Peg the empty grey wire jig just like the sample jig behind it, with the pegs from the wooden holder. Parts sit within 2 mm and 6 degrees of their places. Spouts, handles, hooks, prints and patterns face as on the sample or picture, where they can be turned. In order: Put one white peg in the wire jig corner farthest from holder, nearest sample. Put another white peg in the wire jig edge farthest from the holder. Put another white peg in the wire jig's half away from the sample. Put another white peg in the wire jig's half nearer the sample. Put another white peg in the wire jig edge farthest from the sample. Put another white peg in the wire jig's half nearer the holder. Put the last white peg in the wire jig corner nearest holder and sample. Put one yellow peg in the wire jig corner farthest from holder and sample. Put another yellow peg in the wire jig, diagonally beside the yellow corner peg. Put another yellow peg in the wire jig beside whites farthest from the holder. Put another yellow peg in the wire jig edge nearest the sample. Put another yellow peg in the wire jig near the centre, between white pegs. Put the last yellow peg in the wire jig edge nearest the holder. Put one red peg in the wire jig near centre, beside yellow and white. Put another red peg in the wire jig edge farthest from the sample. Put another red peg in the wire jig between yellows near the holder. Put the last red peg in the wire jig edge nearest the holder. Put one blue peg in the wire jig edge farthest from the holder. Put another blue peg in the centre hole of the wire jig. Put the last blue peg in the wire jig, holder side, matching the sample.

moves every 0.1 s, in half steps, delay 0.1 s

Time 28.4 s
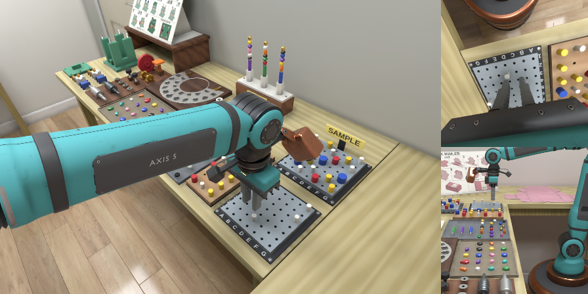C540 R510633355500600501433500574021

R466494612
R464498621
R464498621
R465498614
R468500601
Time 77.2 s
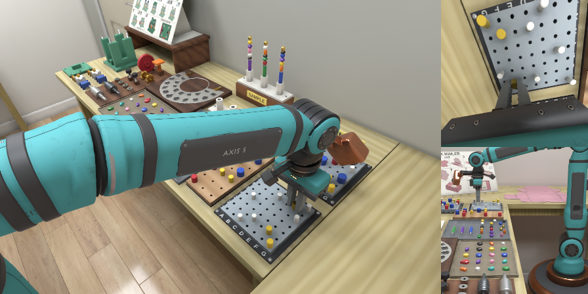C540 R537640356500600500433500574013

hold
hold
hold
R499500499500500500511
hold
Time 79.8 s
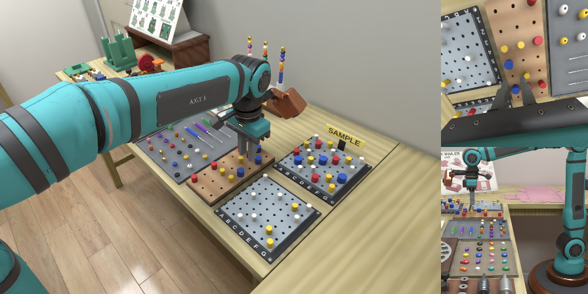C540 R510632393500600499433501574024

R486532515
R494534503
R499532499
R499524499
R500518497
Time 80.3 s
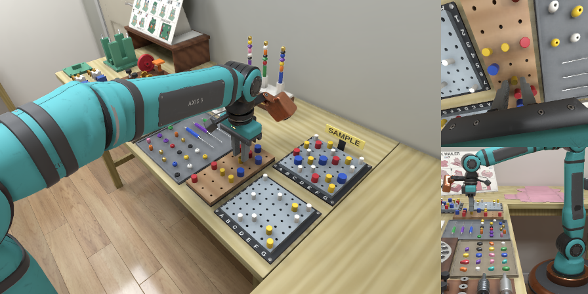C540 R506638399500600500433500574024

R500510497
hold
hold
hold
R500498500501500499477
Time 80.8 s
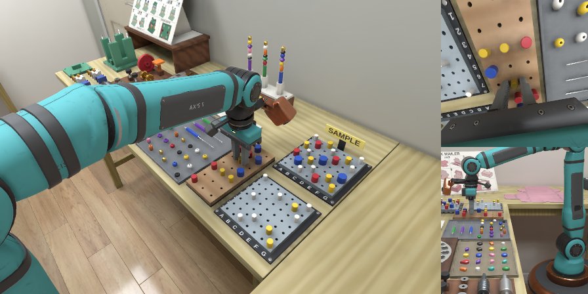C540 R506642399500600500433500574024

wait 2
R499498499
hold
R499492499
R499484499
R499470499
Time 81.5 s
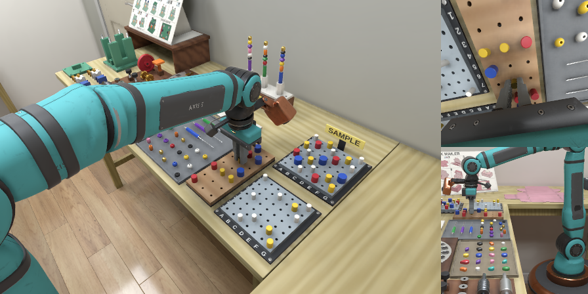C540 R506642399500600500433500574013

R500460497
R508454488
R520454475
R537462456
R553472438
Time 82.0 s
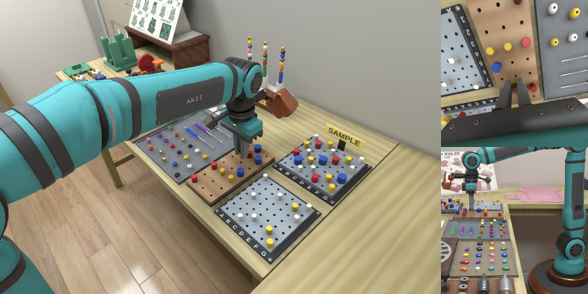C540 R507634398500600500433500574013

R569484420
R577492411
R577496408
R571500416
R555508433
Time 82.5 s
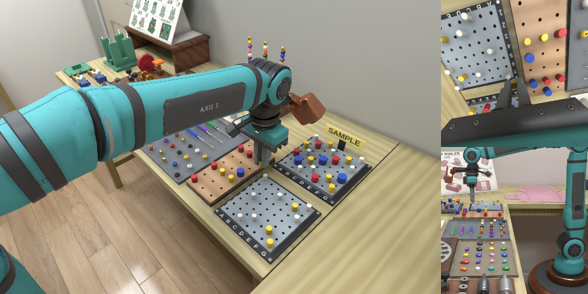C540 R521631382500600501433499574013

R540518453
R521526473
R509530487
R501526496
R499520499
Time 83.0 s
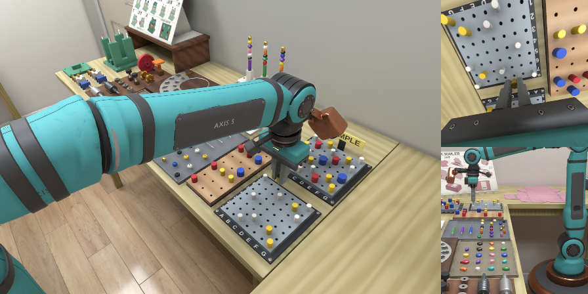C540 R529635373500600500433500574013

R497512500
R497504500
hold
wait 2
R499500499
R499502499
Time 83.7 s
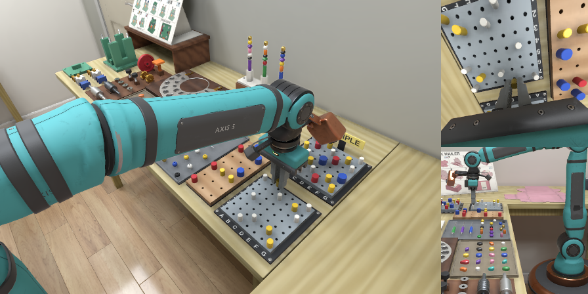C540 R529638373500600500433500574013

R499506499
R499510499
R499512499
R499512499
R499512499
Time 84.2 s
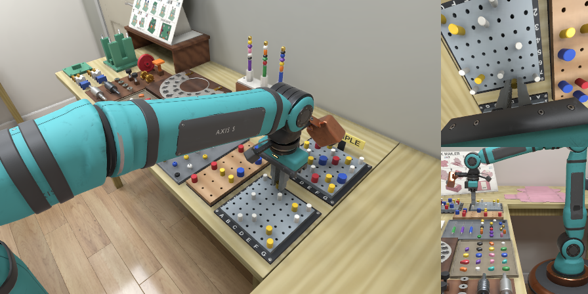C540 R529640373500600500433500574013

R499510499
R499508499
hold
hold
R499498499
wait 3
R499498499500500500511
hold
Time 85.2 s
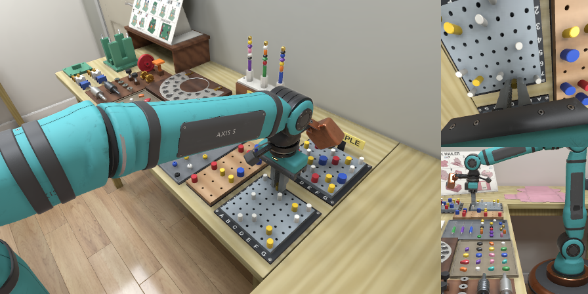C540 R529642373500600500433500574013

hold
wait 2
R499492499
R499482499
R499470499
R499462499
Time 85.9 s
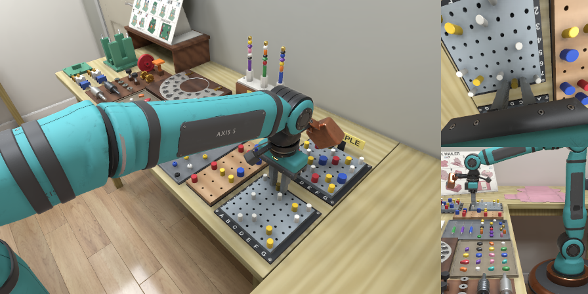C540 R529641373500600500433500574024

R489460503
R474464508
R446470521
R418478531
R393486541
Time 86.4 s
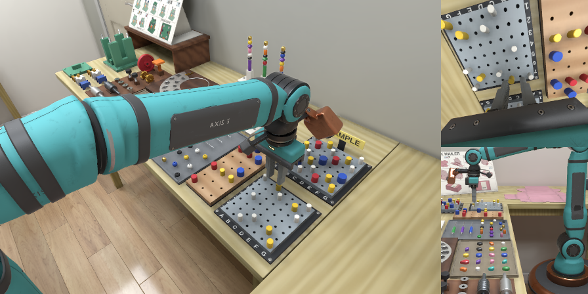C540 R526634374500600500433500574024

R378492546
R376496547
R385500544
R406506536
R431516526
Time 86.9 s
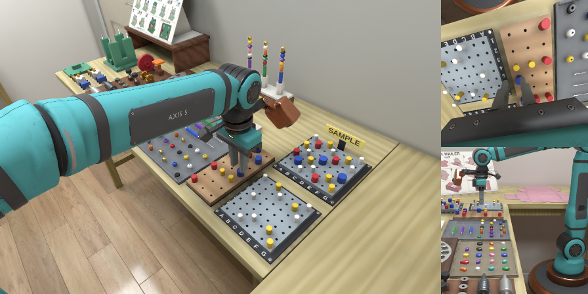C540 R502632383501600500433501574024

R458528514
R481534507
R493534502
R499530499
R499524499
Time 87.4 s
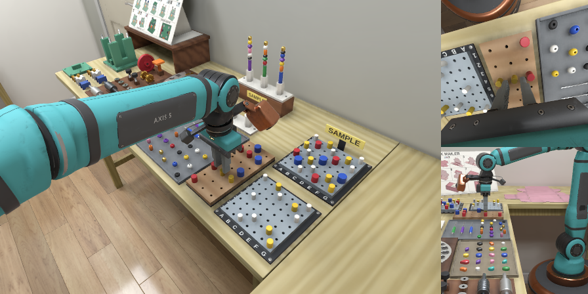C540 R493638387500600500433500574024

R500516497
hold
hold
hold
R499498499500500500477
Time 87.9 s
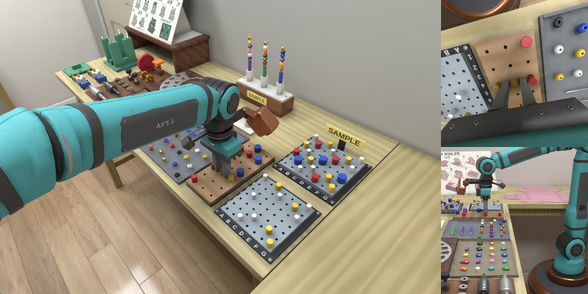C540 R493642387500600500433500574024

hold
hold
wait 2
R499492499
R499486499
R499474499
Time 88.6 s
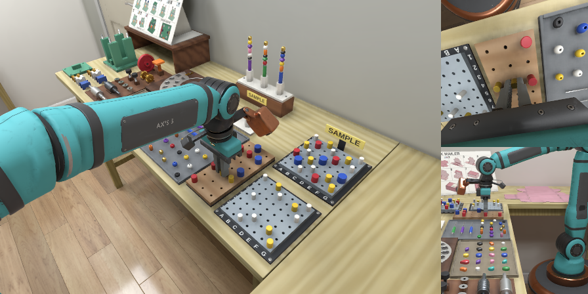C540 R493642387500600500433500574013

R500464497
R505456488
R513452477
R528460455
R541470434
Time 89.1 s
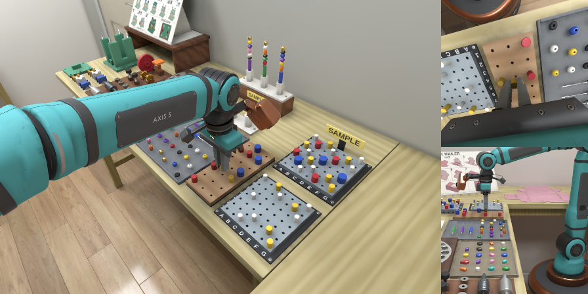C540 R494635386500600500433500574013

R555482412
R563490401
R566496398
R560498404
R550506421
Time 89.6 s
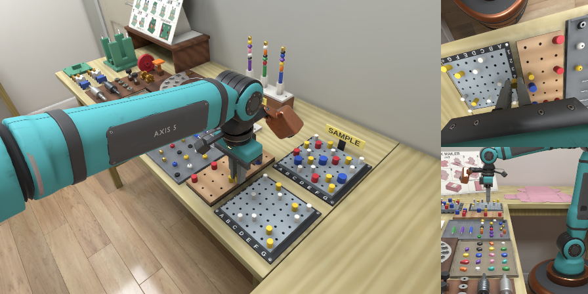C540 R505631369500600501433499574013

R537516442
R521526465
R509532484
R503528494
R499522499
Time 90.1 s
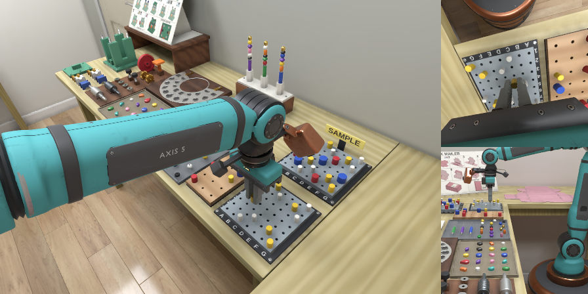C540 R512635357500600500433500574013

R499512499
hold
hold
hold
R499500499
R499502499
